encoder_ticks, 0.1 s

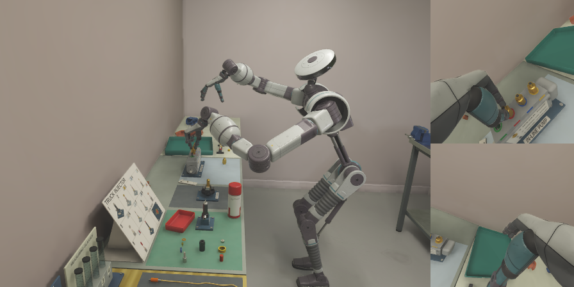R joints 122 53 -70 110 65 -97 63, 744 -250 407, 0 0 -100, 97 -23 0, 119, tips 21 -14 152, 30 130 154, 6 130 155. L joints 87 30 -51 96 43 -83 34, 841 74 165, 0 0 -100, -97 24 0, 1, tips 23 -42 153, 25 -71 155, 9 -56 79. Torso joints 437. Base. Camera 589 2071 834, 5 -95 -31, -100 -6 2
3433,2655,1250,3295,2792,948,2769,119,21,-14,152,30,130,154,6,130,155,3033,2388,1471,3140,2532,1106,2439,1,23,-42,153,25,-71,155,9,-56,79,437,0,0,2048

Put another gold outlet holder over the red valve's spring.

3433,2655,1250,3294,2792,949,2768,119,21,-14,152,30,130,154,6,130,155,3033,2387,1470,3139,2531,1106,2439,4,23,-40,154,24,-73,156,9,-56,79,436,0,0,2048
